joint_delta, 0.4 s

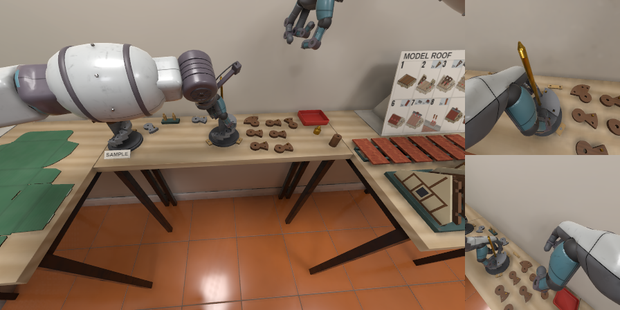R joints 143 58 -86 97 -79 67 -152, 789 -224 304, -10 28 -96, 94 34 0, 27, tips 24 25 133, 25 91 135, 9 54 93. L joints 127 37 -92 114 56 -78 117, 762 -6 71, 5 -41 -91, -88 -44 15, 17, tips 25 -32 133, 25 -84 135, 9 -55 82. Torso joints 284. Base. Camera 256 -5 432, 68 -4 -73, -6 -100 0

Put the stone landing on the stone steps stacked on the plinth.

R500500500499500500499501t500500500i500501500m500500500 L504498494497505503501485t499496499i500505499m500500499
